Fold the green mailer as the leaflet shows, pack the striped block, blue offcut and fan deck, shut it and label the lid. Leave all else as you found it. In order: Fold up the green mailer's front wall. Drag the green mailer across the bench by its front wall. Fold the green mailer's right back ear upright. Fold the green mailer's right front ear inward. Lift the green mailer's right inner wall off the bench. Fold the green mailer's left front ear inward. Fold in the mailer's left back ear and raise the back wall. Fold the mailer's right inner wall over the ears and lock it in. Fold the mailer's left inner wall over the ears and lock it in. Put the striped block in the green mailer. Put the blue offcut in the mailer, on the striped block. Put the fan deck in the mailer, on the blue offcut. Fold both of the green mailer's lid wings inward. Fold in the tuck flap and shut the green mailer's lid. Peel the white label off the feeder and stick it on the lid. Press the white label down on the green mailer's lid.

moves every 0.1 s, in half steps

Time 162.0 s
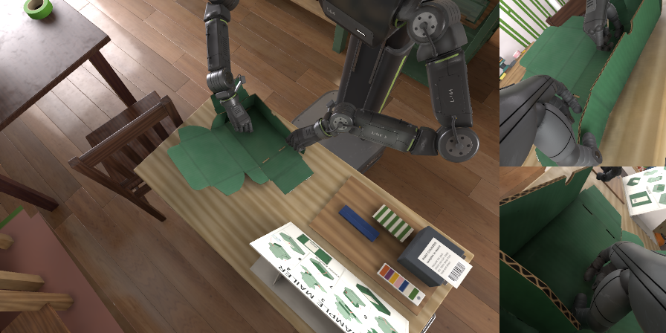C567 R466769399497600497556499417009t514525587i515556588m506537560r492534554l482533549e455702488 L513758373486599498598514510017t514482590i514440591m505464562r492466556l482467550e612714349

R501522504 L492518506
R501524504 L488512497
L475500477500504500500
Rt500494504 L458494464501510496500
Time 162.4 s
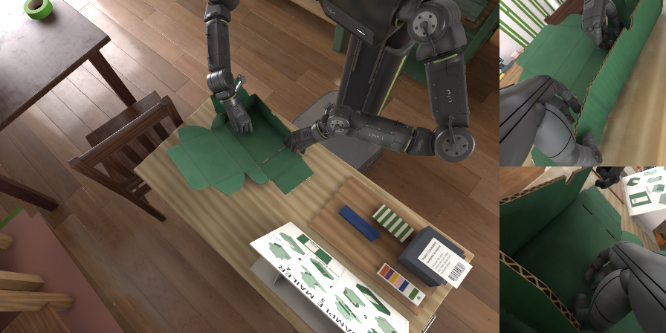C567 R466769399497600497556499417009t514524587i515555587m506537561r492534554l482533549e456702488 L511760372486599499599514509018t514482590i514440591m505464562r492466556l482467550e610715349

L439492463506522491500
L426494476514532487500
L416498496521544483500
L416502519524554481500
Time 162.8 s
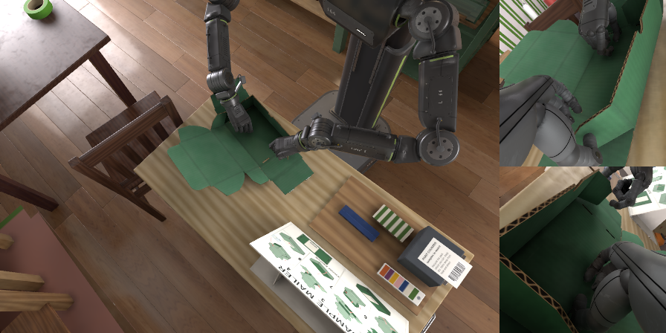C567 R466769399496600497556499417010t514524587i515555587m506537561r492534554l482533549e455702487 L499760369495599509599506490018t514482591i514440591m505464562r492466556l482467550e598712345

L424510544524566481500t499500500
L437516564521574485500
L456522579518576486500
L475524586515572490500
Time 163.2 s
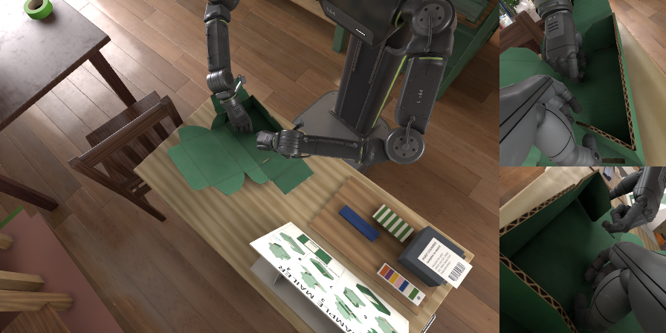C567 R466769399496600497556499417010t514524587i515555587m506537561r492534554l482533549e455702487 L489763380511597519587500450018t513482591i514440591m505464562r492466556l482467550e578711346

L498526584511558490500
L512524572508544494500t501499500
L516518548
L512510526
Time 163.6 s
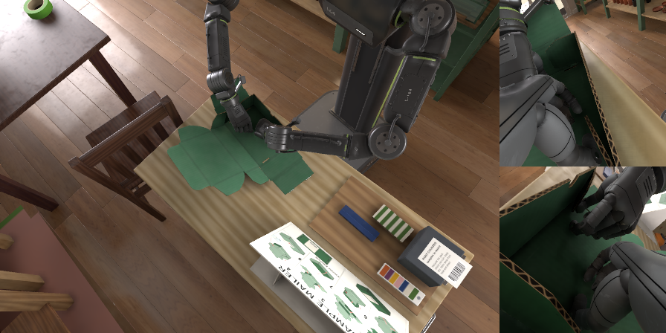C567 R466769399496600497556499417010t514524587i515555587m506537561r492534554l482533549e455702487 L491766391519596520572500431018t513482591i514440591m505464562r492466556l482467550e569714351

L506504510500502500500
L498498493500496500500
L487484463498482501500e509484484
L483470433495464505500
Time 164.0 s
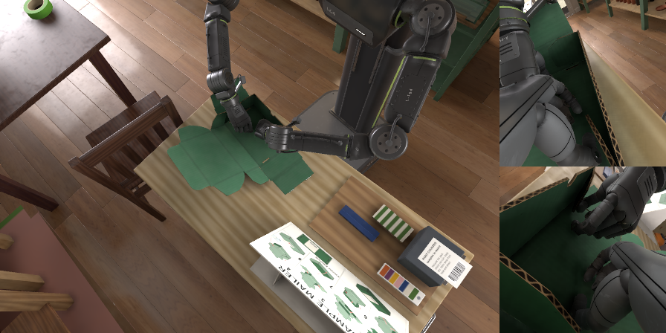C567 R466769399497600497556499417010t514524587i515555587m506537561r492534554l482533549e455702488 L490765389518596520576499435017t514482591i514440591m505464562r492466556l482467550e570714351

L493458409489442510500
L514456402486428515500
L539458407481420518500
L555464411482422514500
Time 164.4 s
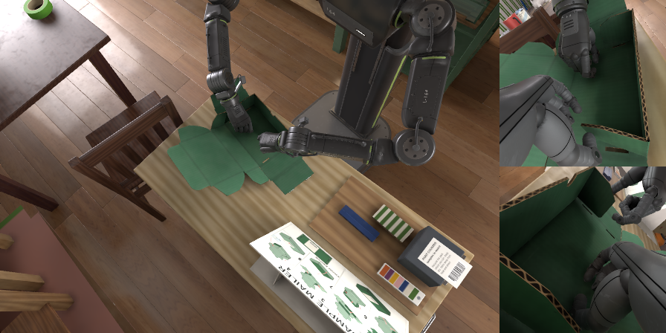C567 R466769399496600497556499417010t514524587i515555587m506537561r492534554l482533549e455702488 L493758373502599515596502471017t514482591i514440591m505464562r492466556l482467550e583709344

L559470402490426499500
L550474389500430485500
L529478384509436473500
L504484391513444468500
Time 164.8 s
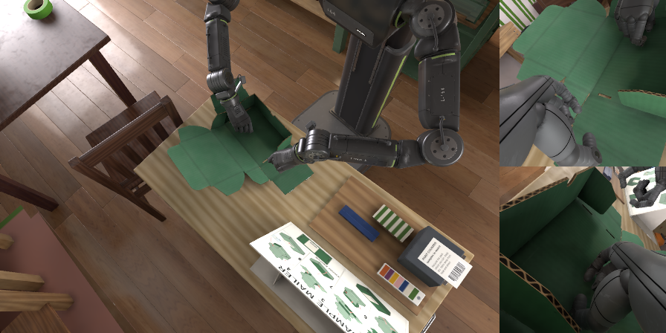C567 R466769399496600497556499417010t514524587i515555587m506537561r492534554l482533549e455702488 L500754354504599516599494511017t514482591i514440591m505464562r492466556l482467550e596704340

L475496415516454471500
L453512436516460479500
L443532452516466486500
L439550457515472490500
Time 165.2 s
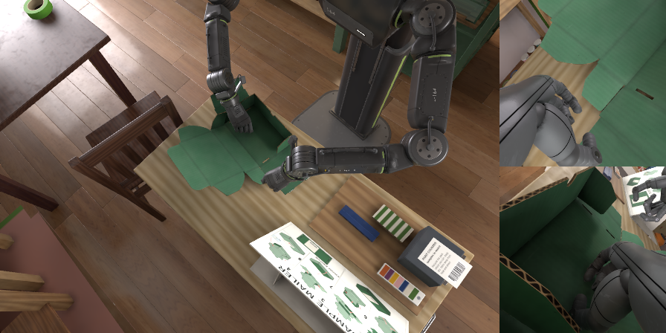C567 R466769399496600497556499417010t514524587i515555587m506537561r492534554l482533549e455702488 L495755344511596526593481530017t514482591i514440591m505464562r492466556l482467550e587704341

L442568462514478493500
L451572468511484497500
L468552481506490500500
hold
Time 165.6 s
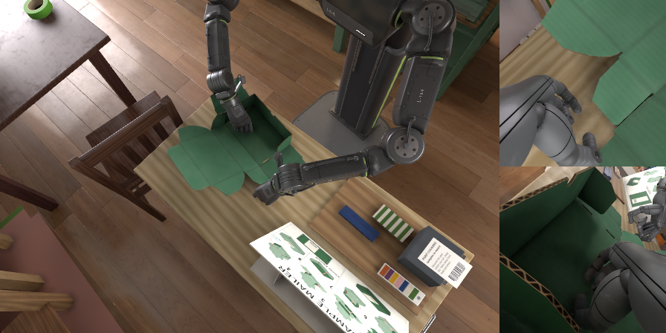C567 R466769399496600497556499417010t514524587i515555587m506537561r492534554l482533549e455702488 L486766338511593535589475539017t514482591i514440591m505464562r492466556l482467550e576708345

hold
L498504501
hold
hold
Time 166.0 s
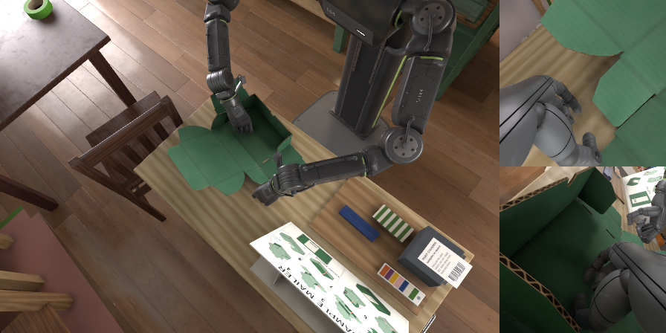C567 R466769399496600497556499417010t514524587i515555587m506537561r492534554l482533549e455702488 L486767338510593534589476539017t514482591i514440591m505464562r492466556l482467550e575708346

L487500517
L479500534
L475500541e481500507
L482498535e491498504
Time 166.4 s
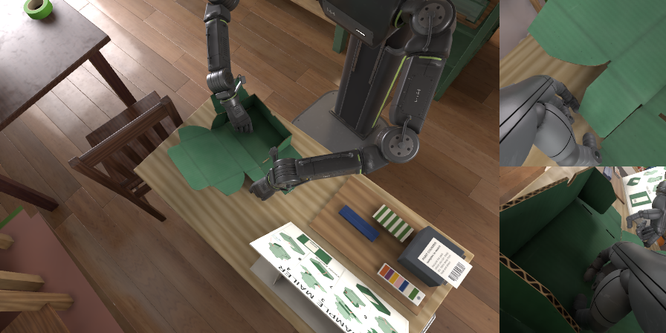C567 R466769399496600497556499417010t514524587i515555587m506537561r492534554l482533549e455702488 L483767343510593534589476539017t514482591i514440591m505464562r492466556l482467550e573709346

L497482528495496505500e514494493
L511464530489490510500
L517450538483482516500
L513448551480480520500
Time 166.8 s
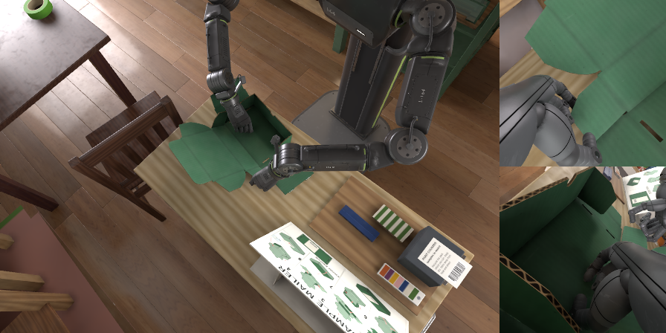C567 R466769399496600497556499417010t514524587i515555587m506537561r492534554l482533549e455702488 L484761348502596528587484547018t514482591i514439592m505464562r492466556l482467550e578708345

L501458566480476530500
L488470577478476537500
L475488584480480542500
L464506588483486539500
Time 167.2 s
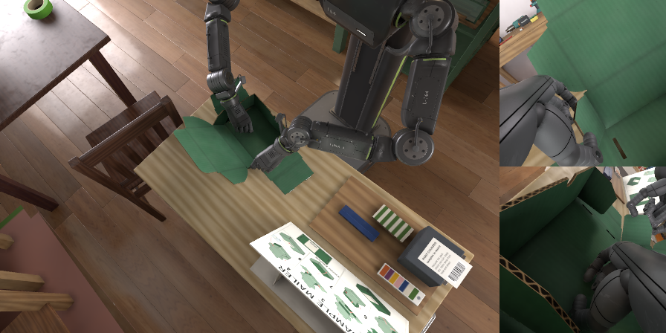C567 R466769398496600497556500417010t514523587i515555587m506537561r492534554l482533549e455702488 L482755359479597514580509559019t517482590i513437592m505464561r492466556l482467550e583713346

L455526577487490532500t499500500m500500502
L448540569490496522500i501504499
L450556557495500511500t494502500i501506500e460542547
L453562545t492503500i501507501
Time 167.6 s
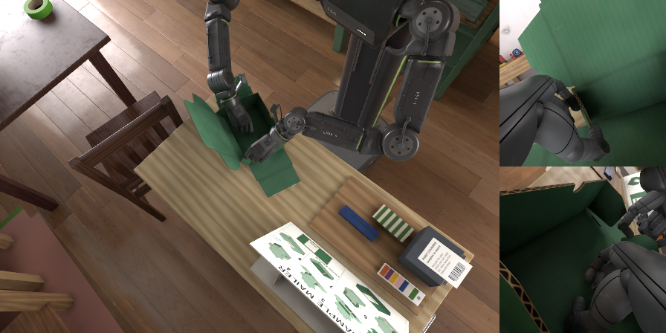C567 R466769399496600497556500417013t514521587i515555587m506537561r492534554l482533549e455702488 L475760368465593507574523563016t524479591i514438588m505464563r492466556l482467550e580723355

R499524502 L463556529t489505499
L476542519t486505499i500504504
L484530512t485505499
L494506498t496500500i500501502
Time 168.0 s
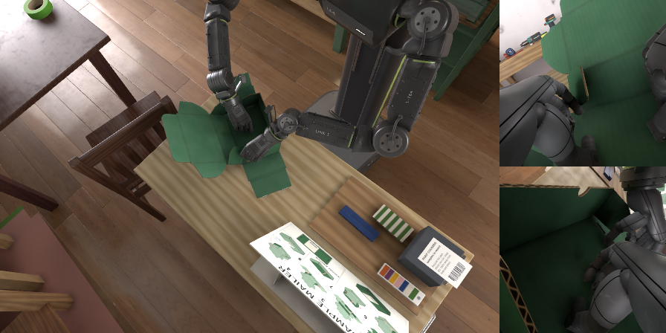C567 R466769399496600497556500417013t514521587i515556588m506537561r492534554l482533549e455702488 L471766372466594508575523562018t511484590i514442592m505464563r492466556l482467550e576725359

L510474486t501499500i500500501
L520446470t503499501i500499501
L520428447504504493500i500498500
L516426432508506486500
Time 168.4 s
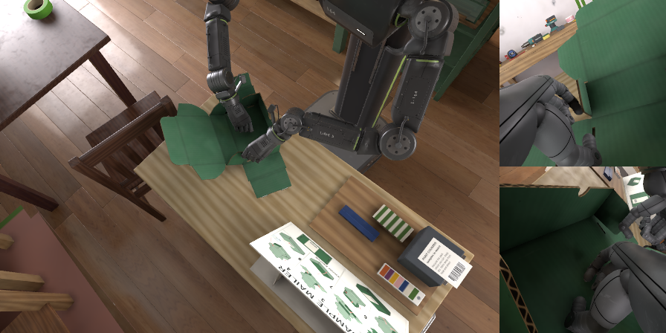C567 R466769399496600497556500417013t514521587i515555588m506537561r492534554l482533549e455702488 L474757366468594509577521561017t513482591i514441593m505464563r492466556l482467550e578722354

L530430435511508482500i500498499e520432441
L554436454515512483500e542436445
L590446483516514486500i500499499e576444450
L611456505520514489500e596452459
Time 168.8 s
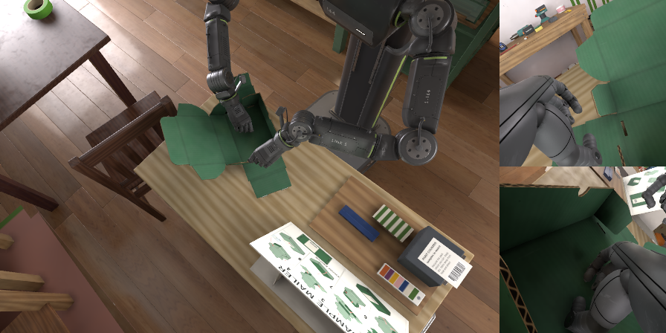C567 R466769399496600497556500417013t514521587i515555588m506537561r492534554l482533549e455702488 L484746359477596518582509557018t514482591i514440592m505464563r492466556l482467550e584711345

L588472513515510492500
L549488509
hold
L502502501
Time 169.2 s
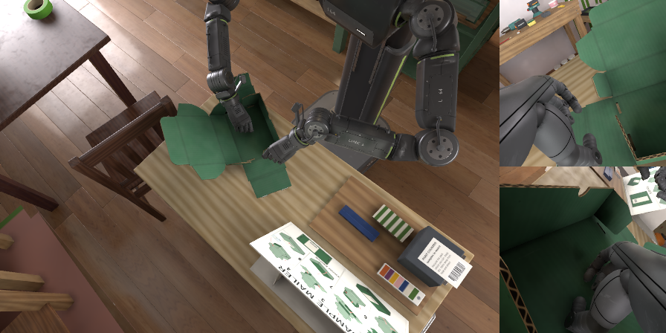C567 R466769399496600497556500417013t514521587i515555588m506537561r492534554l482533549e455702488 L493743361480595524584504554018t514482591i514440591m505464563r492466556l482467550e594707342

hold
R499522502t500498502m500500501 L499502504498504499500
R499508502t502493510i498510511l500500501 L501502519491522495500
R499494502t501483516i497523517r500499501 L502502538481542493500
R499486502t499472515i497533515m500500501 L505502549473554491500
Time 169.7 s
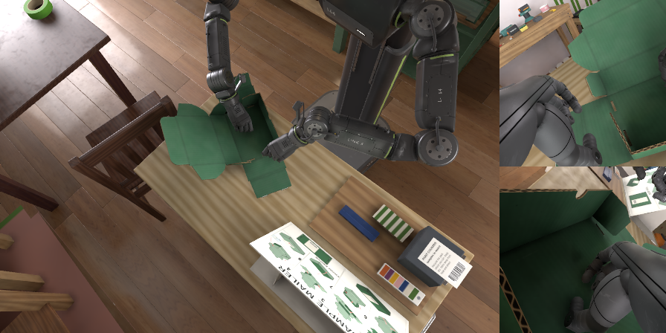C567 R466767399496600497556500417012t515521594i515554594m506537562r492534555l482533549e455701488 L494744364485597521589504545018t514482591i514439591m505464563r492466556l482467550e593706341

R499488504t498468510i498534510 L505504551471556492500
R499498504499502502500t497468499i499534500 L506506547474552495500
R499500498498506506500t499486497i501528494 L506506541476546498500
R496492493494512513500t500497499i502516493e495484505 L509506536480540499500
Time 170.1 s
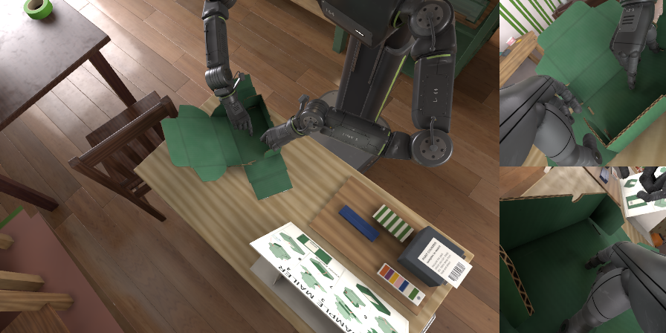C567 R466766399496600497555500416065t513486602i513590603m506537562r492533555l482533550e455700489 L495745371493599509599506515018t514482591i514439591m505464563r492466556l482467550e591704341

R494486492491518516500t500502501i501505498 L510504532483534502500
R490486491489522520500t500503501i499496502 L507506527487524501500
R487490488488524522500i499493504 L506512518491516502500
R484492483490524522500i499494503 L504522509
